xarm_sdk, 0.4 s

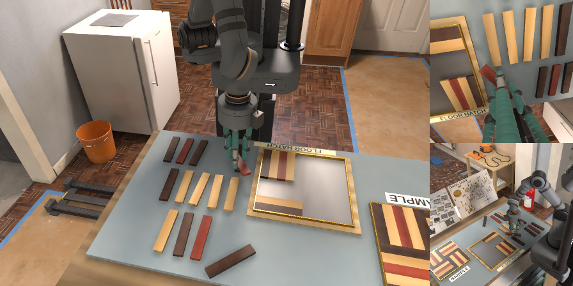R 412 29 68, -1 -1 -100, 53 -85 1, 35. Base. Camera 1062 117 667, -75 -17 -64, -19 98 -4
arm.set_servo_cartesian([412.2, 29.3, 67.9, 179.7, 0.7, 31.9])
arm.set_gripper_position(235)
base.move(0.0, 0.0, 0.0)

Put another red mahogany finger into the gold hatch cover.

arm.set_servo_cartesian([464.5, 109.9, 67.1, 179.8, 0.1, 64.0])
arm.set_gripper_position(170)
base.move(0.0, 0.1, 0.0)
